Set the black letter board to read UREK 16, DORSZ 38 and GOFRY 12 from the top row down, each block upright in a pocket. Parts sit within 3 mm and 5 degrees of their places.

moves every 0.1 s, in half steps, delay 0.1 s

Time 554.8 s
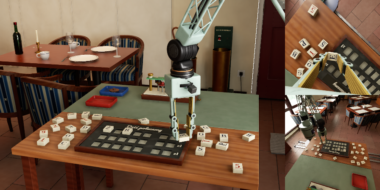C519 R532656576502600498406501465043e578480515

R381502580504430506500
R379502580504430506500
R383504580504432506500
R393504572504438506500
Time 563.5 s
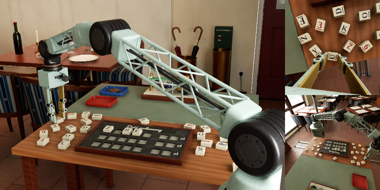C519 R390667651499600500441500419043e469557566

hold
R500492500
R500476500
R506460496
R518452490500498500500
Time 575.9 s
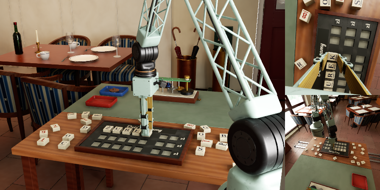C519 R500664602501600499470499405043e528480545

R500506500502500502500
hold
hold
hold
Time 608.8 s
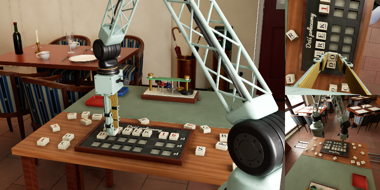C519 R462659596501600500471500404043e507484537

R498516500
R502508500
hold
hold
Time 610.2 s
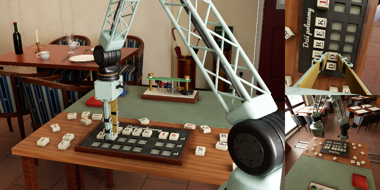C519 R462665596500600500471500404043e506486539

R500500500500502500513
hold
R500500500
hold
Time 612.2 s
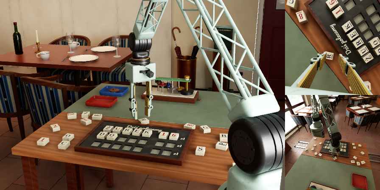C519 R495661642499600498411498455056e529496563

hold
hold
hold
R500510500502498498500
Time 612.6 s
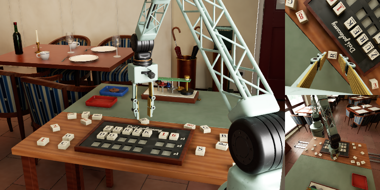C519 R496662643499600500409499458056e528496564

R500522500
R500530498500498500500
R500526498
R500514500
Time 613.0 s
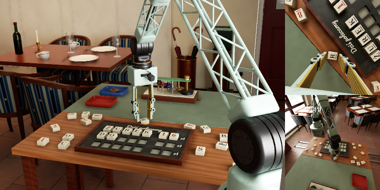C519 R496665643500600500410500457056e528498565

hold
R500500500
hold
R500500500500500500478
hold
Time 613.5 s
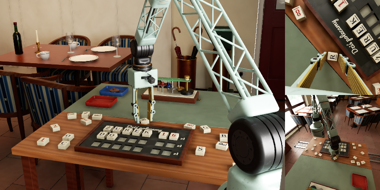C519 R496667643500600500410500456056e527499566

R500500500
hold
hold
hold
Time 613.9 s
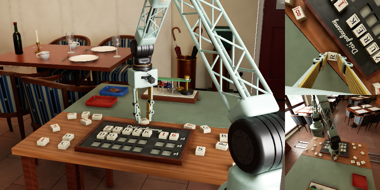C519 R496667643500600500410500456043e527499566

R500498500
R500486500
R500470498500498500500
R494456488500494500500
R488452474500488500500
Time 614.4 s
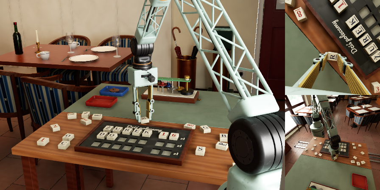C519 R496663643500600500410500455043e528496563

R477460450500478498500
R467472425498466498500
R455488403498456498500
R450496391498450500500
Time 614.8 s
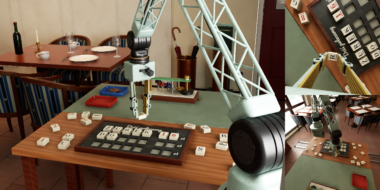C519 R490656631500600501420501439043e525488553

R448498385498448500500
R450500387496448500500
R454500395494452500500
R459502407494456500500
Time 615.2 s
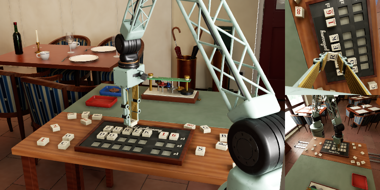C519 R481656611500600503444502417043e520482543

R467504425496466502500
R475510446496476502500
R484520468496484502500
R492524484496492500500
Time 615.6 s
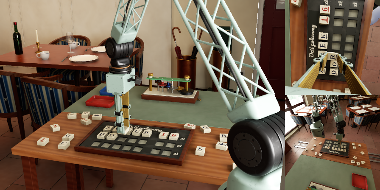C519 R473657594500600501468501405043e514479535

R498522494
R500516498
hold
hold
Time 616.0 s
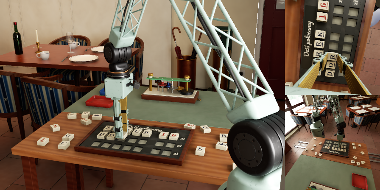C519 R473661592500600500470500404043e513481536

R500500500
hold
hold
R500502502
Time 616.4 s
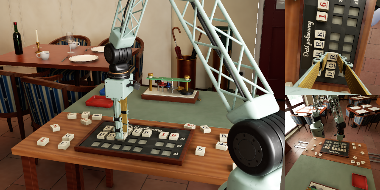C519 R473662592500600500470500405043e513481537

R500504502
R500508502
R500508500
R500510500
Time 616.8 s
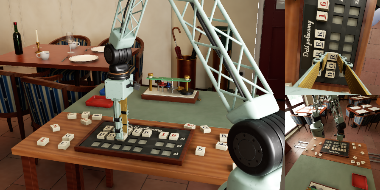C519 R473663593500600500470500405043e512482537

R500510500
R500510500
hold
hold
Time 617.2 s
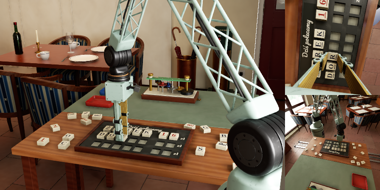C519 R473664593500600500470500405043e512483538

R500500500500500500513
hold
hold
hold
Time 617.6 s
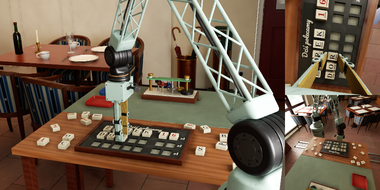C519 R473664593500600500470500405056e512483538

R500494500
R500482500
R506472498
R518472494
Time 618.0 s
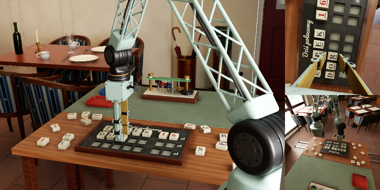C519 R473662593500600500470500405056e513481536

R540480487
R568486479
R596492469500498500500
R615494464
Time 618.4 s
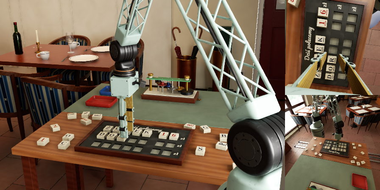C519 R483658589500600501470500404056e521475533

R625498458
R631500458
R631500458
R631500458
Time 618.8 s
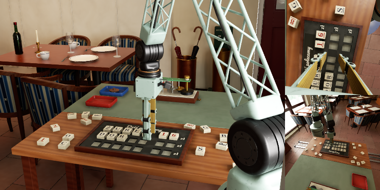C519 R509658581498600501471501404056e537468530

R631500456
R631504456
R625508460
R613512464
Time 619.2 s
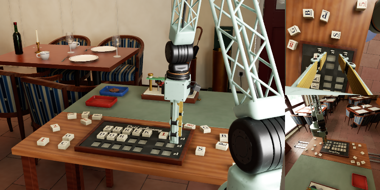C519 R535658572498600501471501404056e552464529

R590516471
R560516479
R534514489
hold
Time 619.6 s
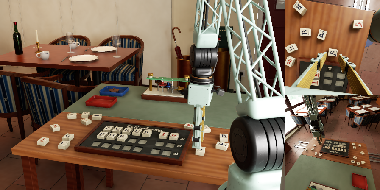C519 R551661567498600501471500404056e559464530

hold
hold
hold
R502512500
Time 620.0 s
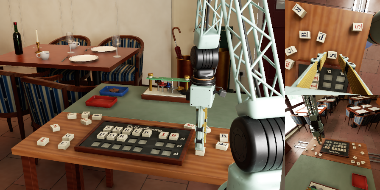C519 R553662566500600500471500404056e559464531

R502524502
R502530502
R500526500
R500516500
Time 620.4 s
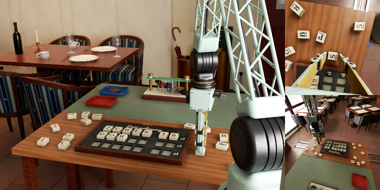C519 R553666567500600500471500404056e558467536

R500508500
hold
hold
R500500500500498500478
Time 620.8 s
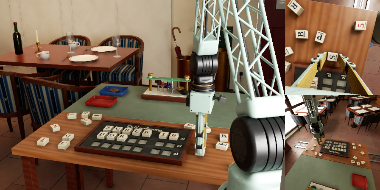C519 R553668566500600500471500404056e558469538

hold
R500500500500500500500
hold
hold
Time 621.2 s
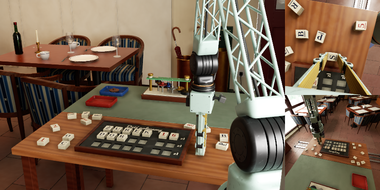C519 R553668566500600500472500404043e558469538

hold
R500496500
R500484500
R498468502
R488458504
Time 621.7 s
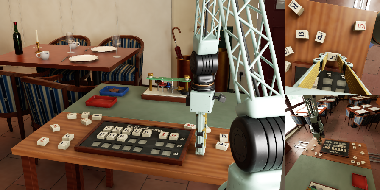C519 R553666566500600500472500404043e559466534

R472454510
R444462517
R416474529
R391488534
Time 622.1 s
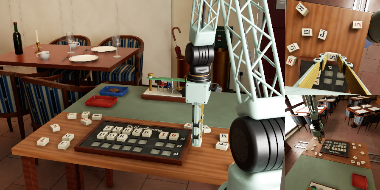C519 R547658568500600501471501404043e556463527

R379498538
R371502540
R371502540
R371500540
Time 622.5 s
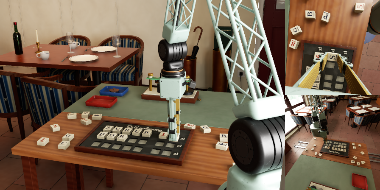C519 R521656577503600500471501404043e538467529

R373502542
R381502538
R393504534
R416506527
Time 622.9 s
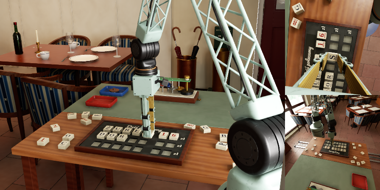C519 R496656585503600500471500404043e525472531

R438514519
R464520511
R480524508
R492522504500502504500
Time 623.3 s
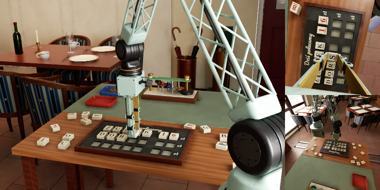C519 R485659589501600500472500404043e519476534

R498518500
hold
R500502500
hold
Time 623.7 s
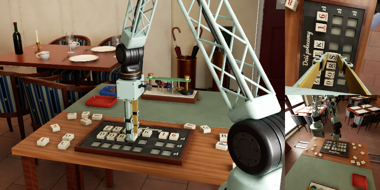C519 R484662589500600500471500404043e519478536

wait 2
R500502500
R502506500
R502508500
R500510500
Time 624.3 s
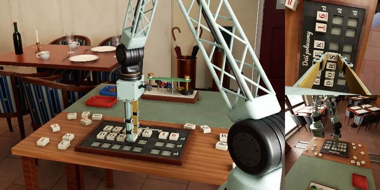C519 R484663589500600500471500404043e519478536

R500510498
R500512500
R500508500
hold
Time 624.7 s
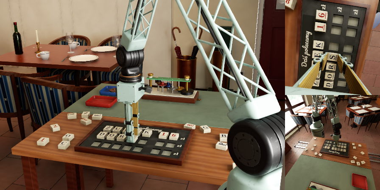C519 R484665589500600500471500404043e518479538

hold
R500500500500500500513
hold
hold
hold
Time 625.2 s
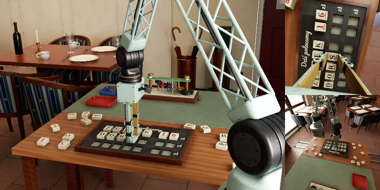C519 R484665589500600500471500404056e518479538

R500494500
R500482500
R496472506
R488470516
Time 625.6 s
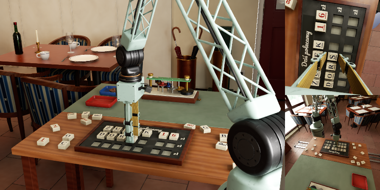C519 R484663589500600500471500404056e518478537

R473476534500498500500
R453484557500494500500
R435492581500492500500
R423498599500492500500
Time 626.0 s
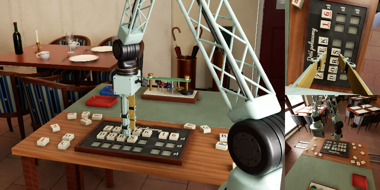C519 R479658596500600500472500404056e518479537

R416502607502492500500
R414502611502492502500
R412502611504492502500
R412502611504492502500
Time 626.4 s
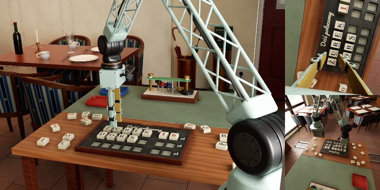C519 R462657617501600499478499402056e509491548

R410504611504492504500
R412504613504492504500
R414504611506490504500
R412506609506490504500
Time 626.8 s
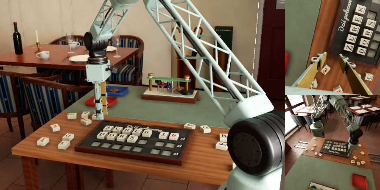C519 R443657642501600498484498401056e497514563

R416510603506492504500
R425516595506494504500
R437520579506494504500
R455522557
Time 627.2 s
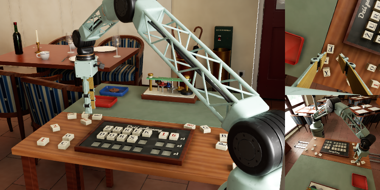C519 R427659662502600498490498400056e489539573

R473518534
R490508516504498504500
hold
hold
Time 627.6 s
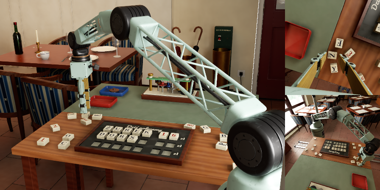C519 R422662668501600499492499400056e487546576

hold
R498512498
R498524498502502500500
R500530498
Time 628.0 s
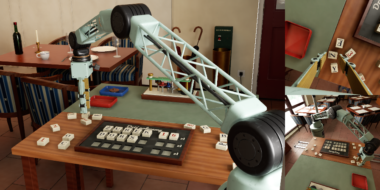C519 R422663668500600500492500400056e487545576

R500524500
R500514500
R500506500
hold
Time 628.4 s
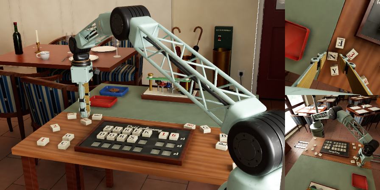C519 R422667668500600500491500400056e486546576

hold
R500502500500500500478
hold
R500500500
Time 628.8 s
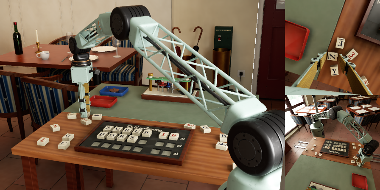C519 R422667668500600501491501400056e487546576

hold
hold
hold
R500498500
R500484500
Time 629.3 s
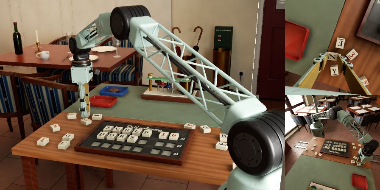C519 R422667668500600501491501400043e487546576

R502468498
R508456492500508500500
R516456482498520500500
R531462466498540500500
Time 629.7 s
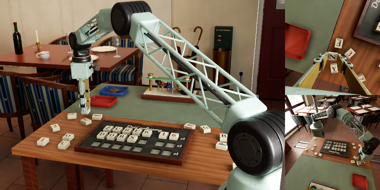C519 R423660666500600501485501401043e488540574

R545470449498558500500
R557484437498574500500
R563492429498582498500
R565498427496586498500
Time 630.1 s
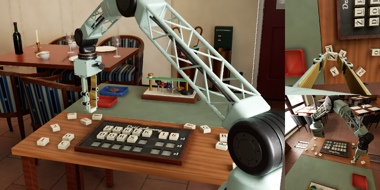C519 R432656656499600501446500416043e493525568

R565498425496586498500
R567500427496586498500
R567498427496584498500
R567498427496584498500
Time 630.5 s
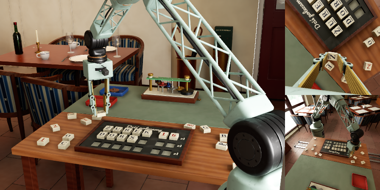C519 R446656641499600502407499463043e501507559

R567498427494586498500
R565500427494586498500
R565500427496586498500
R565498427496586498500
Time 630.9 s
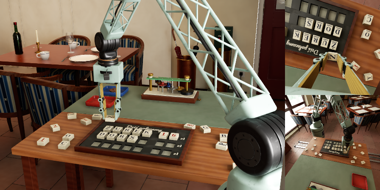C519 R460656626499600502403498524043e508495551

R567500427496586498500
R565500427496586500500
R565500427496586498500
R567498427496586498500
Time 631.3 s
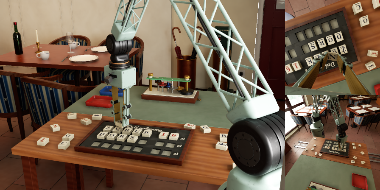C519 R475656608498600502441497581043e517482541

R567500427496586498500
R565498429496584498500
R559500433496578498500
R553502441496570498500
